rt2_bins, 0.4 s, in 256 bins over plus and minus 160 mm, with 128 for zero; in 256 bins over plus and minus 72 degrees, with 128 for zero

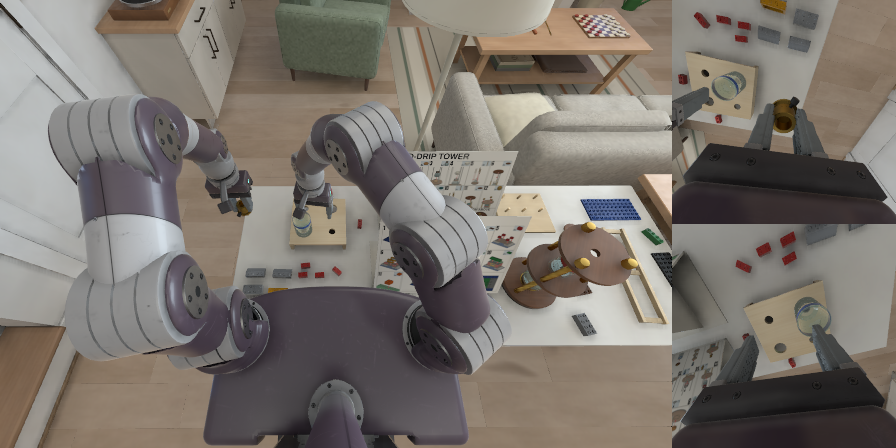R 423 63 920, -1 -1 -100, 13 99 -1, 76. L 397 257 998, 0 -1 -100, -4 100 -1, 29. Base. Head 0 62. Camera 7 2 1628, 47 0 -88, 0 -100 0

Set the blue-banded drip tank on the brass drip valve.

0 137 165 100 128 128 139 48 117 140 140 129 129 157 192 128 128 128 128 128
